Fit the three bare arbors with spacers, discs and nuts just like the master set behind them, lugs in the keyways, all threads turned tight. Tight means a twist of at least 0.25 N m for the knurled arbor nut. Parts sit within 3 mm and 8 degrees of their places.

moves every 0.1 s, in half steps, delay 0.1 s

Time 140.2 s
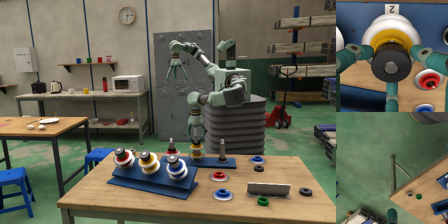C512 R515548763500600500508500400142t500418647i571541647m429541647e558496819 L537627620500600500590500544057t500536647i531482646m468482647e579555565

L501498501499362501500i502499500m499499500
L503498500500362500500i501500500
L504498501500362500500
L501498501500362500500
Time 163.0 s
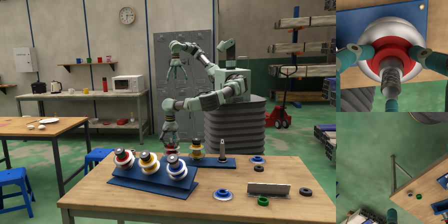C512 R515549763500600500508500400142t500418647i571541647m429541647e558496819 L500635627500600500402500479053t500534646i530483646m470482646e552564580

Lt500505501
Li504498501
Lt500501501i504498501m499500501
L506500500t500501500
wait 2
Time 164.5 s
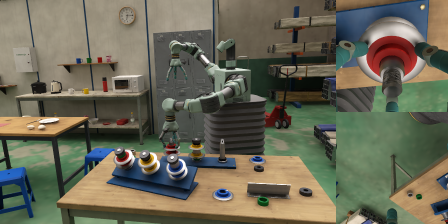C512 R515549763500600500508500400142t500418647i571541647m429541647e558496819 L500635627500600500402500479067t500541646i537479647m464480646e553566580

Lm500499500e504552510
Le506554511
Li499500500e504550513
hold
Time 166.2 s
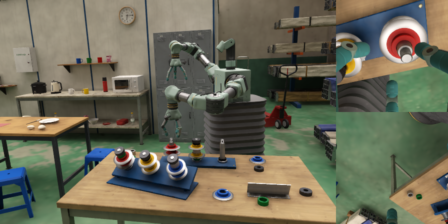C512 R515549763500600500508500400142t500418647i571541647m429541647e558495819 L506616620500600500400500495066t500541646i535480647m464480646e558566576

L604518375500522500500
L606518369500522500500
L609520369500520500500
L609520369499520499500
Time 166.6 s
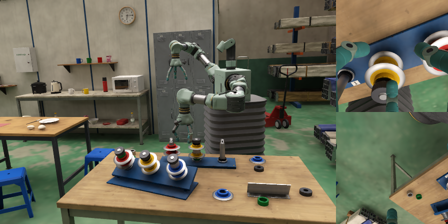C512 R515548763500600500508500400142t500418647i571541647m429541647e558496819 L522620599500600500400500507066t500541646i535480647m464480646e581562565

L609520369499520499500
L608520368499520499500
L609518366500522500500
L609518366500522500500
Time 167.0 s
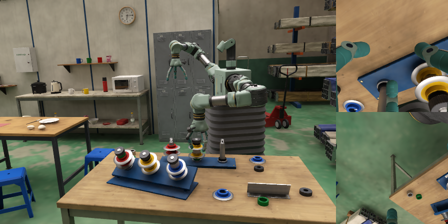C512 R515548763500600500508500400142t500418647i571541647m429541647e558496819 L540623577500600500402500519066t500541646i535480647m464480646e605555561

L611518368500522500500
L609520369500520500500
L609520369499520501500
L608518368499520501500e554476513
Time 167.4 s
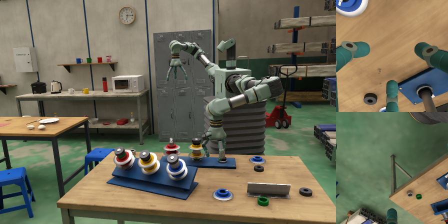C512 R515548763500600500508500400142t500418647i571541647m429541647e558496819 L558627554500600501405500531066t500541646i536480647m464480646e623546562

L608518368497522500500e540484511
L608518368499522499500e528496508
L609520369499522499500
L608518371500522500500
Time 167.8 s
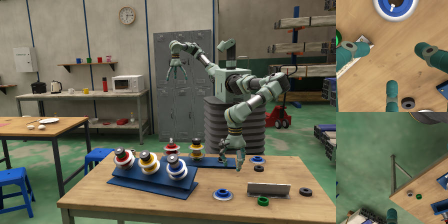C512 R515548763500600500508500400142t500418647i571541647m429541647e558496819 L575631532500600500409500542066t500541646i536480647m464480646e631543564

L604520375499522501500
L591524391497522500500
L573536412497522500500
L550558442497520500500
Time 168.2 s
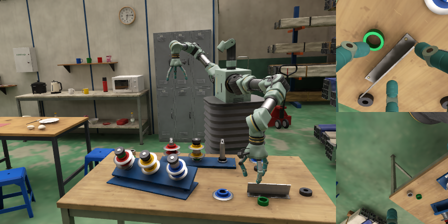C512 R515548763500600500508500400142t500418647i571541647m429541647e558496819 L591635512500600501415500552066t500541646i536480647m464480646e630545563

L528582468497520500500
L512586487499514499500
L506576494
L503548500
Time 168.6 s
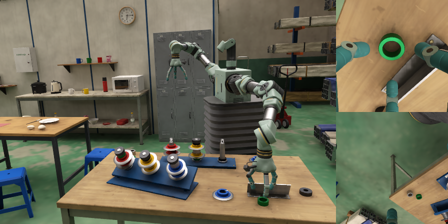C512 R515548763500600500508500400142t500418647i571541647m429541647e558496819 L596648506500600500420500561066t500541646i536480647m464480646e622552562

L503522500499502501500
hold
hold
hold
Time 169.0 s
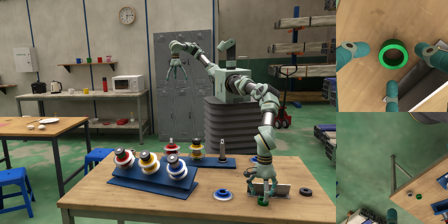C512 R515548763500600500508500400142t500418647i571541647m429541647e558496819 L596653506500600500421500562066t500541646i536480647m464480646e618555561

hold
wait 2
L500496506
hold
hold
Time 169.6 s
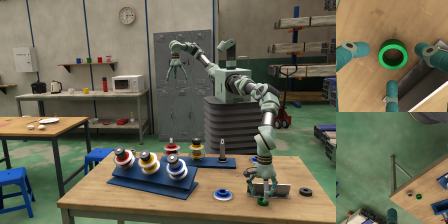C512 R515548763500600500508500400142t500418647i571541647m429541647e558496819 L596653506500600500421500562066t500541646i536480647m464480646e618555561

hold
L500496503
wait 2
L503508503
L504518504
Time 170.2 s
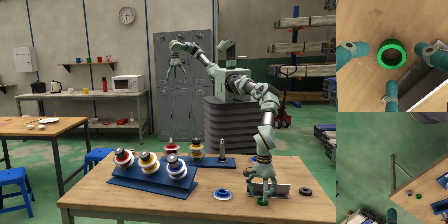C512 R515548763500600500508500400142t500418647i571541647m429541647e558496819 L596653506500600500421500562066t500541646i536480647m464480646e618555561

L504528504
L506528503t500496500i496502500m503502500
L503524503t500488500i489506500m510506500
L504514501m510506500
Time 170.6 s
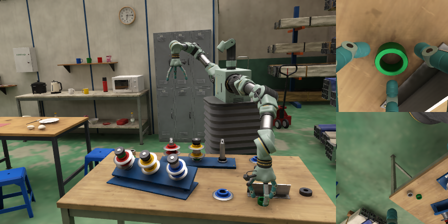C512 R515548763500600500508500400142t500418647i571541647m429541647e558496819 L596658507500600500421500562063t500539646i534481647m465480646e615557561

L503506503t500488500i490506500m510506500
Lt500495500i495503500m504502500
Lt500501500i499500500
Lt500491496i487507494m512507495
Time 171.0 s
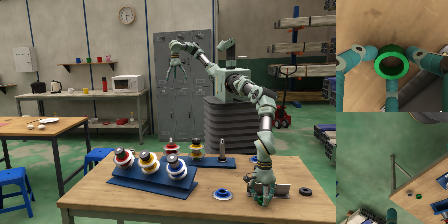C512 R515548763500600500508500400142t500418647i571541647m429541647e558496819 L597659507500600500421500562043t500529647i526486647m474485647e614558561

Lt500481492i476514487m523513488
Lt500477489i471516483m528516484
L501484501t500477490i472516484
L500464503i471516484m527516485
